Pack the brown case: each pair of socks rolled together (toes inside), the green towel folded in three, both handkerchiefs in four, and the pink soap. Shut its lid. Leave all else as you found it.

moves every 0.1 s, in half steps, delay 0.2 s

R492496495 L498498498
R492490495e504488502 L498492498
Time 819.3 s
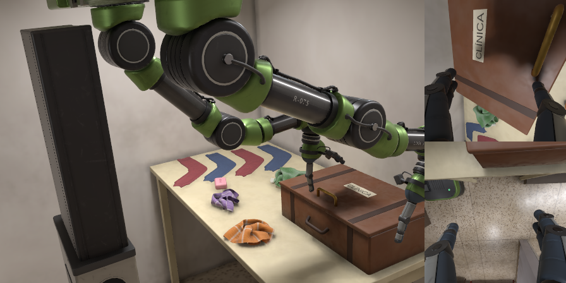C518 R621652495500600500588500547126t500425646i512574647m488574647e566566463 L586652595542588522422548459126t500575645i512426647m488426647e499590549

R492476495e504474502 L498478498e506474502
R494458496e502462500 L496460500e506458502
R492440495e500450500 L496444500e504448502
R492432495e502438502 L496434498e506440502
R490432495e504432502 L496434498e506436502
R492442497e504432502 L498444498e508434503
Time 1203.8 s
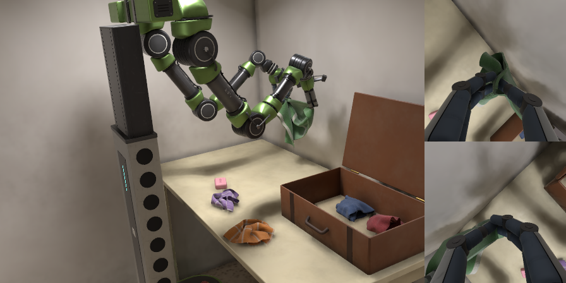C518 R602621708525596513481519404000t500494642i512500642m488508645e523615641 L578621756525596513592481465000t500509646i512493648m488493647e478617728

R474562480495502508500 L469562489497498510500
R464560475495500508500 L461560485497498508500
R460558473496500506500 L457558482498498506500
R458558472496500506500 L453558480498500506500
R458558472496500506500 L453558480497500508500
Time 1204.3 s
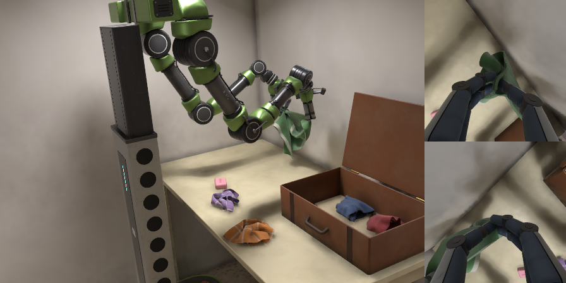C518 R597634706519598510479514403000t500494642i512500642m488508645e517619637 L573634753520597511593485466000t500509646i512493648m488493647e472621725

R460558473496500506500 L455558480497500508500
R460558473496500506500 L455558482497500508500
R460558475497500508500 L455560482497500508500
R458558474497500508500 L455558482497500508500
R458556474495500508500 L455558480
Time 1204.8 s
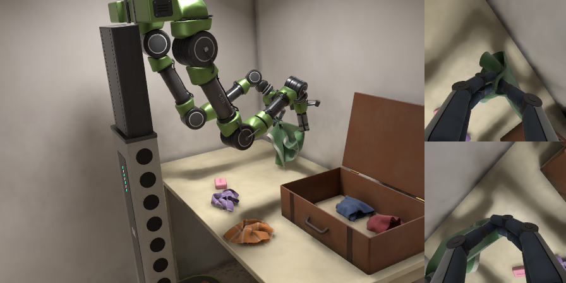C518 R589646701516598508479511403000t500494642i512500642m488508645e510623632 L565645749516598508593488466000t500509646i512493648m488493647e463625722

R458556472496500506500 L453558480497500508500
R456556472496500506500 L453556480
R456554472 L451554480500500506500
R454554472498500504500 L450554480500500506500
R454552470498500504500 L450552480500500506500
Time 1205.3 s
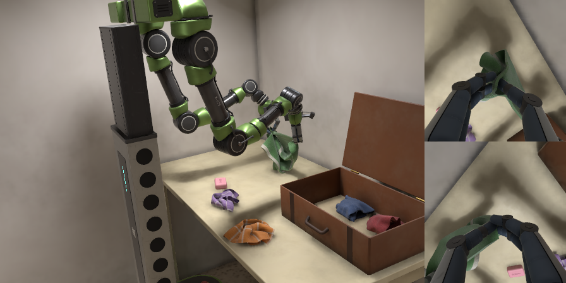C518 R581657697511599506478508403000t500494642i512500642m488508645e502626627 L556657745511599506594491466000t500509646i512493648m488493647e454628718

R454552470498500506500 L450552480498500506500
R454554470498500506500 L450554478
R454554472498500506500 L451554480500500506500
R452554472 L451554480500500506500
R452552472496500504500 L450554480500500506500
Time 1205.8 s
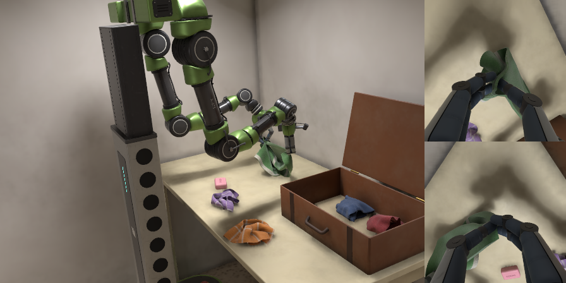C518 R572667692508600504478506403000t500494642i512500642m488508645e494629621 L547667740508600504594494466000t500509646i512493648m488493647e445629715

R452552470496500504500 L450554478498498506500
R454552470496500506500 L450552478
R454552470 L450554478500500506500
R452552470498500504500 L448552478500500506500
R450550470498500504500 L446550477
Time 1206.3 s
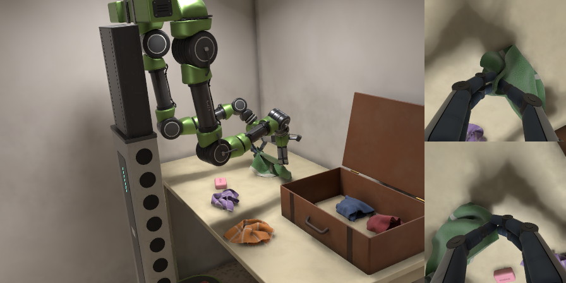C518 R563677688505600502478503403000t500494642i512500642m488508645e488630617 L539677736505600503594496467000t500509646i512493648m488493647e438630712

R448550470498500504500 L444548477500500504500
R448548470498500504500 L446548477500500504500
R449548468498498504500 L446548475498500506500
R450546470498498504500 L448546478
R464534477 L461534485
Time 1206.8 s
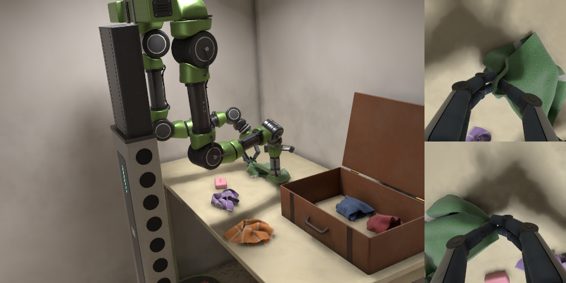C518 R553686683502600501477502403000t500494642i512500642m488508645e481630611 L529686731502600502594498467000t500509646i512493648m488493647e429630709

R479520484498500502500 L475520492
hold
hold
hold
hold
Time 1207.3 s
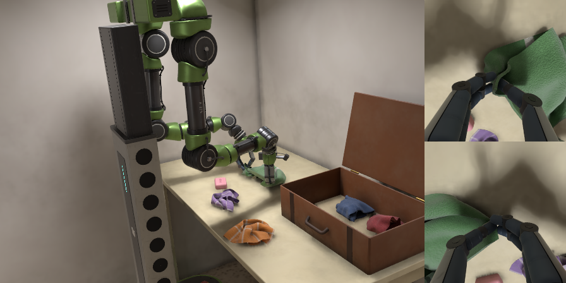C518 R547693679500600500478500403000t500494642i512500642m488508645e477630607 L523692727501600500594499467000t500509646i512493648m488493647e423629708

hold
R499502494t500512494i500496498m500488495 L494506501t500478488i500516491m500517491
R498506496t500497500i500510502m500502499 L496508502t500495495i500501496m500501496
Rt500481503i500524504m500517501 L496508502t500515499i500483499m500483499
Rt500477504i500523504m500524502 Lt500523500i500480499m500480499
R498500498t500479503i500521502 Lt500525501i500478500m500478500
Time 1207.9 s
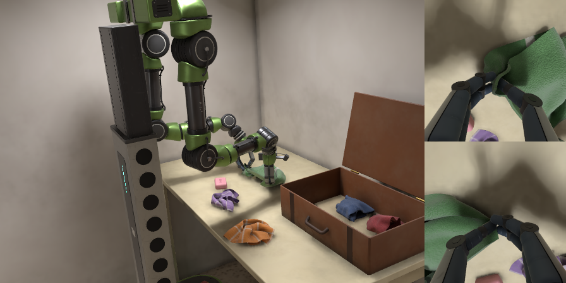C518 R547693679500600500478500403000t500493642i512505643m488507644e476630607 L522693728501600501594500467001t500509645i512491647m488490647e423629708

R498498498 L498498498t500514500i500488500m500488500
R498494498 L498494498t500507500m500495500
R498490500 L498490498
R498484500 L498484500
R498478500 L498478500t500499500
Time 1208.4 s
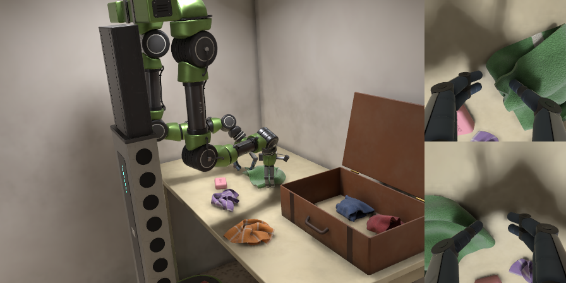C518 R547693679500600500478500402044t500469645i512530646m488530647e476630607 L522693728500600501594500467047t500534645i512469646m488469646e423629708

R500464500 L500464500t500497500
R504452500 L504452502
R506450502 L506450502
R508454505 L508454505
R508458505 L508458505
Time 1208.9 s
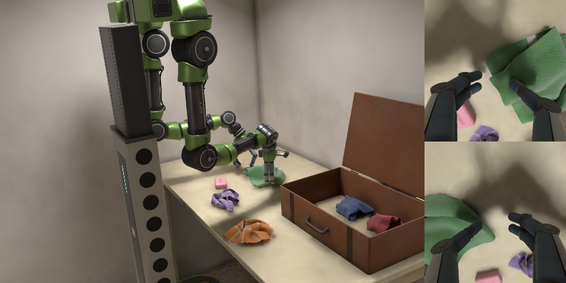C518 R547688679500600500478500402044t500469645i512530646m488530647e476630607 L522688728500600501594500467046t500532645i512469646m488469646e423629708

R508462505 L508462505
R506472502 L506472502
hold
hold
hold
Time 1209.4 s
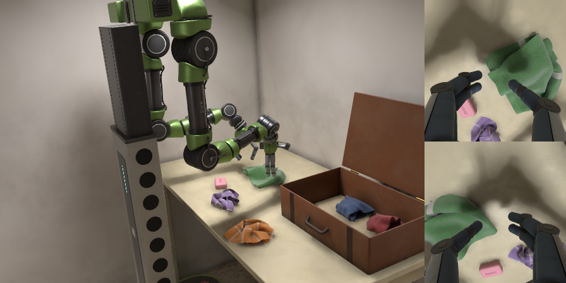C518 R549679680500600500478500402044t500469645i512530646m488530647e478630609 L524679729500600501594500467045t500532645i512469646m488469646e425630708

hold
L484502495499492488500t500496500i500504500m500504500
L471506490496484474500t500495500i500505500
L459508487495478463500t500495500m500505500
L455508484495476459500t500495500i500505500m500504500
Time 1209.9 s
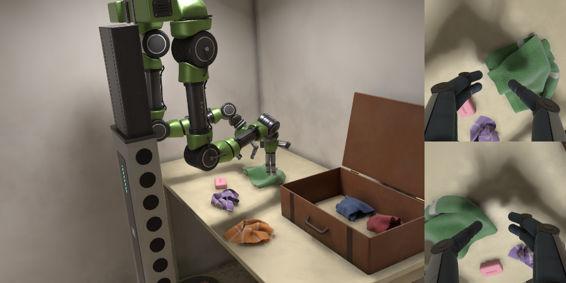C518 R549679680500600500478500402044t500469645i512530646m488530647e478630609 L524679729503600500595497468042t500530645i512471646m488471646e424629708

L455508484495474459500t500499500i500500501m500500501
L455508484496474457500t500494498i500505499m500504499
L457510484496474457500t500499500i500502500m500503500
L457510484495474459500t500495499i500505499m500505499
L461510487495476463500t500501501i500500501m500501500
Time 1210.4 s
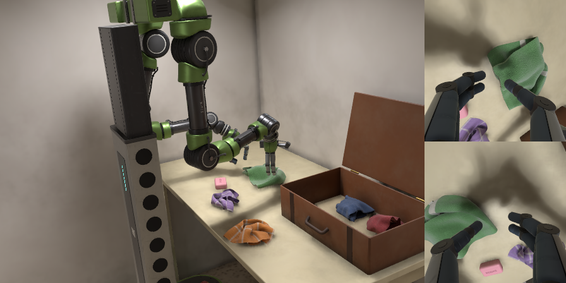C518 R549679680500600500478500402044t500469645i512530646m488530647e478630609 L515681725534594500593466487029t500523644i512477646m488476646e399623699

L465508487497478466500
L469506489497480470500
L472506494498482476500
L478508498497486486500
hold
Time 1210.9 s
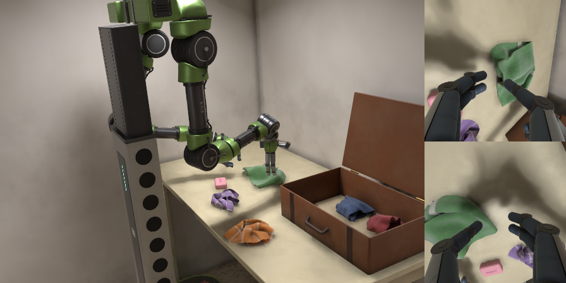C518 R549679680500600500478500402044t500469645i512530646m488530647e478630609 L510682722554584504584446500029t500523645i512477647m488478646e388617697

L494502500
hold
hold
hold
hold
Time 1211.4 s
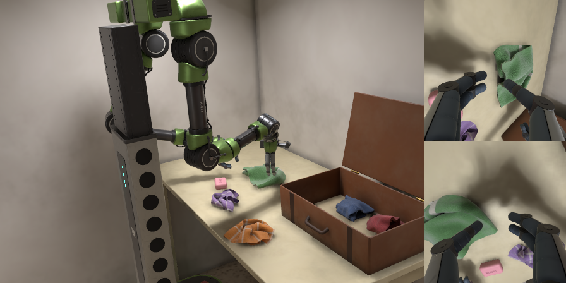C518 R549679680500600500478500402044t500469645i512530646m488530647e478630609 L507683722557582505582443505029t500524645i512477647m488478646e384615698

hold
hold
L500500498
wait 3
R493500491511500489500 L504500500524532502500t500505500i500496499m500495500
R487502485520500478500t500505499i500496499m500496499 L506500500546564504500t500506500i500495499
R482504478529500470500t500502500i500498500m500498500 L506502502562590505500m500495500
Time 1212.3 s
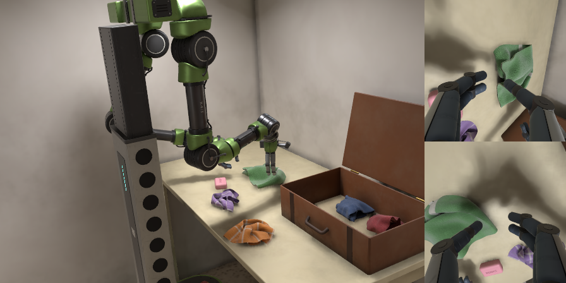C518 R549679680501600501478501402044t500469645i512530646m488530647e478630608 L508683722557582506582443501031t500525645i512476647m488477646e385615697

R480502476531500466500t500507498i500495499m500495499 L502504502568598508500t500502500
R480502476531500464500t500500501i500501500m500501500 L500506502570602508500
R480502478531500464500t500498501i500500501m500500501 L502506504570602508500
R480504478531500464500t500497501i500501501m500501501 L504506504570602508500
R482504478527496466500 L504506504570602508500
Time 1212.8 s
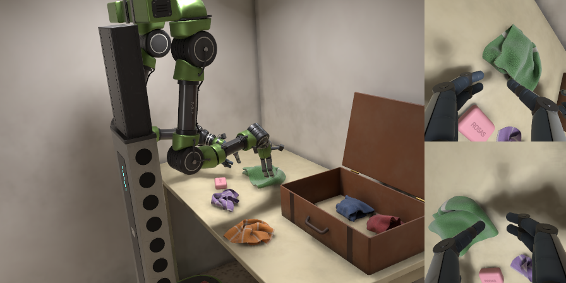C518 R546680677521596519481523405037t500473645i512527646m488527646e464628598 L509684723558582506564460434040t500529645i512472646m488472646e395618688

R484506481511474467500 L504504504570602508500
R485506485491448467500 L506504502570602508500
R487506491475426468500 L506504502570602508500
R488506495467416467500 L506504502570602508500
R488506495465414467500 L506504504570602508500
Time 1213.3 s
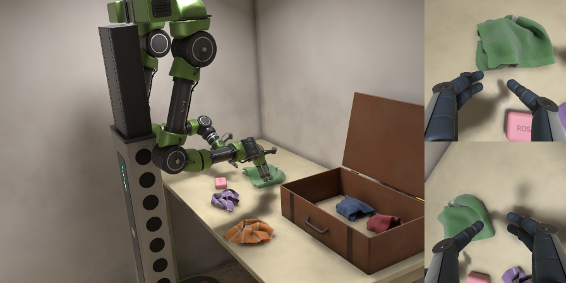C518 R543680673537587533504534406040t500471646i512528647m488528647e452623592 L510685723558581506501506400040t500529645i512472646m488472646e404623692

R489506493463414467500 L506502504570602508500
R489506493463414467500 L506502502572602508500
R487506493462414469500 L506502502572600508500
R487506493462414469500 L506502502572600508500
R487506493462414469500 L506504502568596508500
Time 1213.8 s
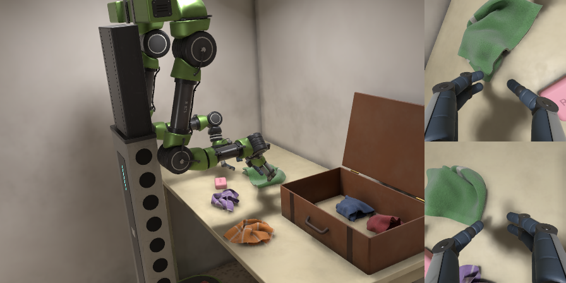C518 R541682672538586534567500426040t500471646i512528647m488528647e457626597 L511686724558582505433551445040t500529645i512472646m488472646e410626703

R489504493462414469500 L510508503548570506500
R487506493462414469500 L516510501526540502500
R487506493463414467500 L520514502
R487506493461414467500 L520514502
R486506495461414467500 L520516502498502500500
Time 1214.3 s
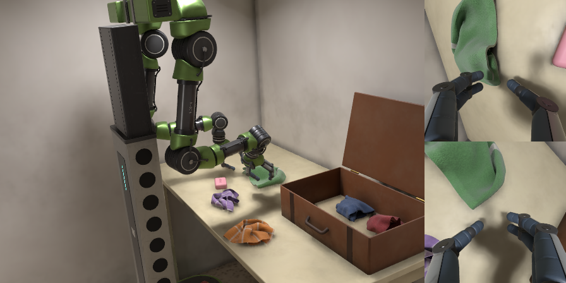C518 R538683671537586534593468481040t500471646i512528647m488528647e463627599 L514687725557582504418557497040t500529645i512472646m488472646e412627707

R486504495462414469500 L520516502
R487506493462414469500 L520516500
R489506493464420469500 L518514499498502500500
R490504495474442478500 L514510499
hold
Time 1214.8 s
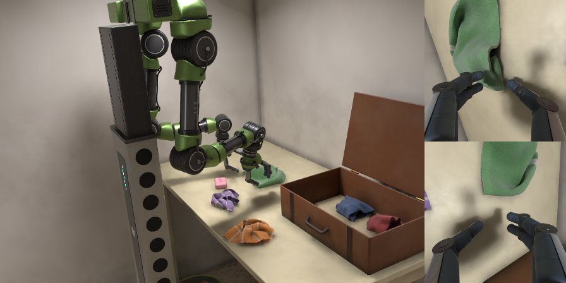C518 R536685669537587534574451545040t500471646i512528647m488528647e467628597 L518691725557582503418557497040t500529645i512472646m488472646e416628708

R496500498494488496500
L498500500
hold
hold
hold
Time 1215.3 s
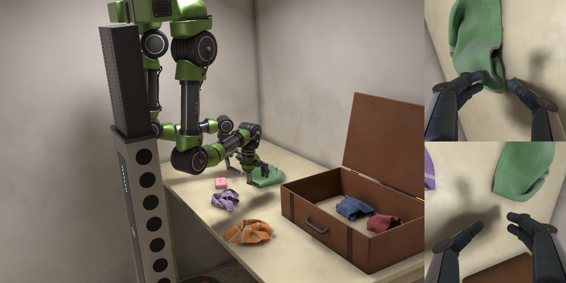C518 R535685669537587534564450558040t500471646i512528647m488528647e468628597 L519692725557582502418557498040t500529645i512472646m488472646e418629708

L514500499
L528500498
L542500497
L546498498
L546500498
L544498500
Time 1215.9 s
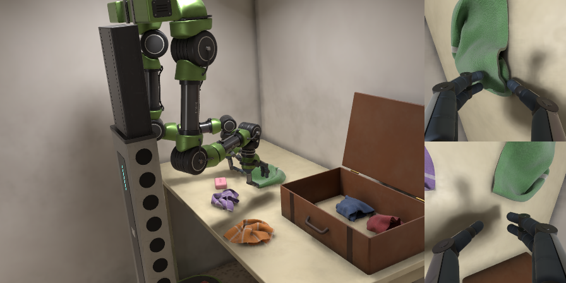C518 R535685669537587534564450558040t500471646i512528647m488528647e468628597 L524692725557582502418557498040t500529645i512472646m488472646e421629709

R498498500 L532500499
hold
hold
hold
L498498500
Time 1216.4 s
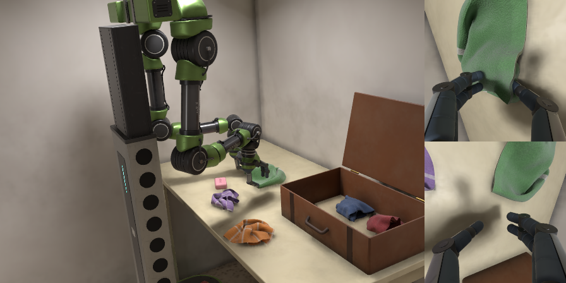C518 R535685669537587534564450558040t500471646i512528647m488528647e468628597 L531692725557582502418557498040t500529645i512472646m488472646e429630710

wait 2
L494498500t500496500i500503500m500503500
L490496499t500495500i500504500m500504500
L488496499
L486496499t500495500i500504500m500504500
L488496499t500495500i500504500m500504500
L488496499t500495500i500504500m500504500
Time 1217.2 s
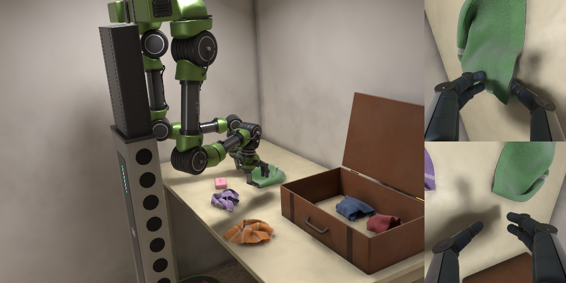C518 R535685669537587534564450558040t500471646i512528647m488528647e468628597 L530692725557582502418557498032t500525645i512476646m488475646e427630710

L490496499t500495500i500504500m500504500
L490496499t500495500i500504500m500504500
Lt500495500i500504500m500504500
L494496500t500495500i500504500m500504500
L496496500t500495500i500504500m500504500
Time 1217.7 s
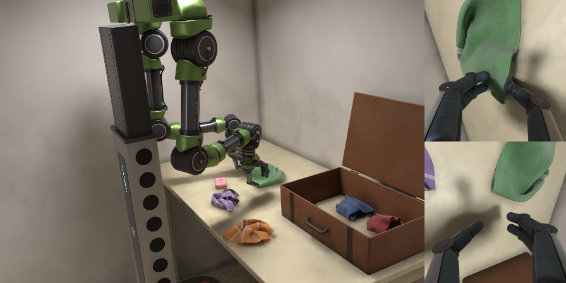C518 R535685669537587534564450558040t500471646i512528647m488528647e468628597 L528691725557582502418557498020t500518645i512481646m488481646e426630710

L496496498t500495500i500504500m500504500
L496496498t500495500i500504500m500504500
L496496498t500495500i500504500m500504500
L498496500t500495500i500504500m500504500
Lt500495500i500504500m500504500
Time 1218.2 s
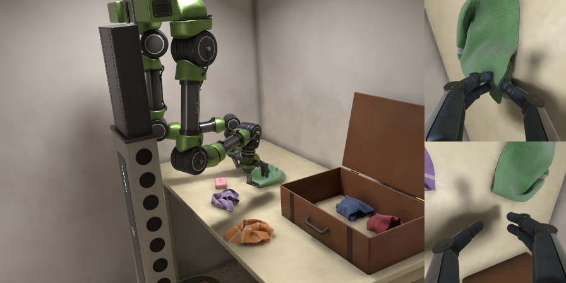C518 R535685669537587534564450558040t500471646i512528647m488528647e468628597 L527690725557582502418557498006t500510646i512487646m488487646e425630710

Lt500494500i500505500m500504500
Lt500494499i500506500m500505500
Lt500498499i500507499m500506499
Li500506498m500508499
Li500503498m500508499
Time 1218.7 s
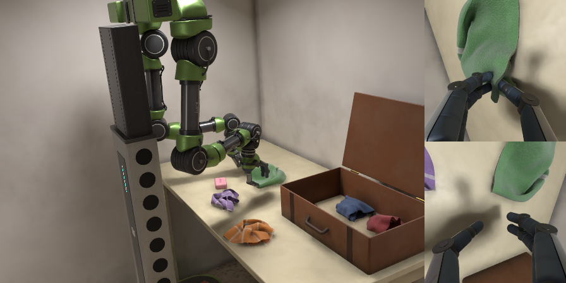C518 R535685669537587534564450558040t500471646i512528647m488528647e468628597 L527690725557582502418557498001t500508647i512489648m488489648e425630710

Lm500508498
Lm500509498
Lt500487494i500511496m500510495
Lt500479489i500517493m500516492
R493502511 L491492507t500473484i500522490m500520489
R488508527 L484482519
R483512541 L478474528
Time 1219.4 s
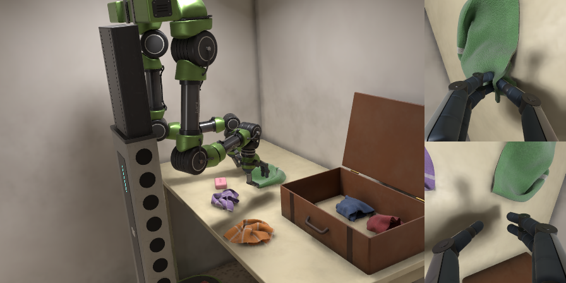C518 R535685669537587534564450558040t500471646i512528647m488528647e468628597 L527690725557582502418557498000t500508646i512490647m488493648e425630710

R480514547 L475470534
R480516549 L473472536500496500500t500476486
R482520549 L469480540500490500500
R484522549 L468484544500486500500
R486524547 L466488545500486500500
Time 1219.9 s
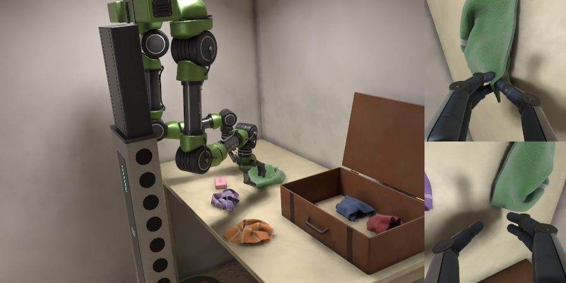C518 R532688678537587533564450558040t500471646i512528647m488528647e473629599 L523685732557582503418557496000t500506645i512491647m488494647e422629708

R489518535 L473490536500488500500
R492510521
hold
R498500502
hold
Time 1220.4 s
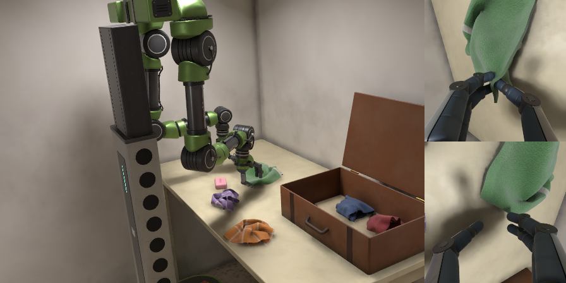C518 R530692685537587533564450558040t500471646i512528647m488528647e476629603 L518683738557582507419557490000t500506645i512491647m488494647e420629706

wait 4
R500498498
hold
hold
hold
R496492498508510503500 L502482498500500496500
R492484495516520505500 L504466498501500492500
R489478491523530508500 L506454497501500490500
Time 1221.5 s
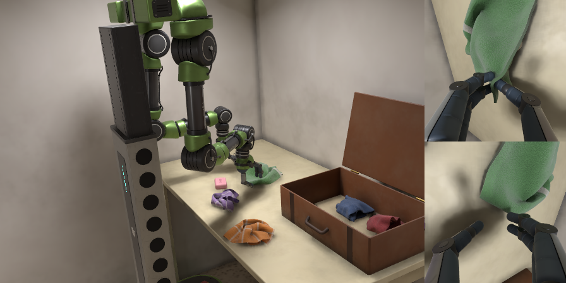C518 R530691685537587534565450557040t500471646i512528647m488528647e476629603 L518683738557582507419558490000t500506645i512491647m488494647e420629706

R489476489525532508500 L506452497503500488500
R489476491527532508500 L506450497503500488500
R489476493527532508500 L506450497501500486500
R489476493527534508500 L506450497501500486500
R489476493527534508500 L506450497501500488500
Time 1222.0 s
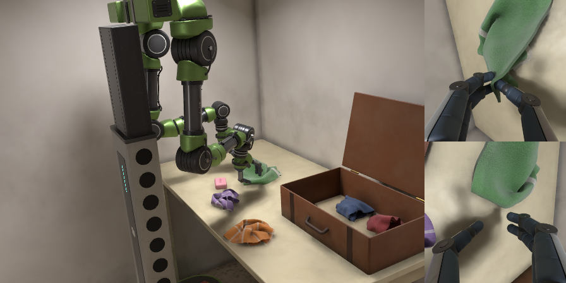C518 R528687684540582540578446533040t500471646i512528647m488528647e471628596 L520673738563577508424564491000t500506645i512491647m488494647e418628705

R491476493527534508500 L506450497501500488500
R491476493527532508500 L508448497501500488500
R489476493527532508500 L508450497501500486500
R489476493527532508500 L508448499503500486500
R490476501529532510500 L512442499503500484500
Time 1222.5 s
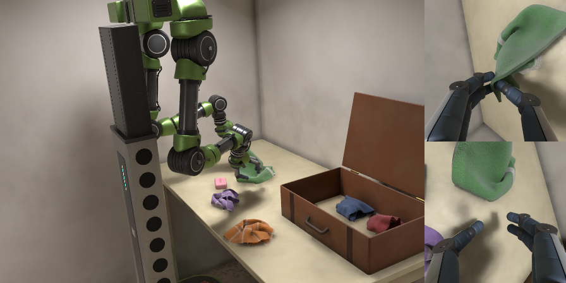C518 R526682683545577545585448503040t500471646i512528647m488528647e465626589 L522663737570571508429570491000t500506645i512491647m488494647e416628704

R491476511531532515500 L516434499501500484500
R492478519533530515500 L520428500501500482500
R492478521535530517500 L522424500502500480500
R492478523537530517500 L522424502502500480500
R492478523537530517500 L522424502502500480500
